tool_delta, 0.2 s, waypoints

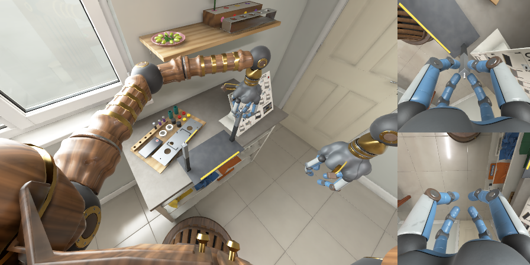R 478 558 221, 0 100 0, 19 0 98, 38, tips 0 -29 179, 28 0 179, 0 29 178, -28 0 179. L 220 539 549, -1 100 1, -64 -1 77, 31, tips 0 26 178, 26 0 178, 0 -25 178, -26 0 179. Base. Camera 807, 0 79 61, 100 0 0

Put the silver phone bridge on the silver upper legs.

R500500500500500499501t500500500i501500500m500499499r501500500 L500501474500500501501t500500500i500500500m500500500r500500500 B500501500
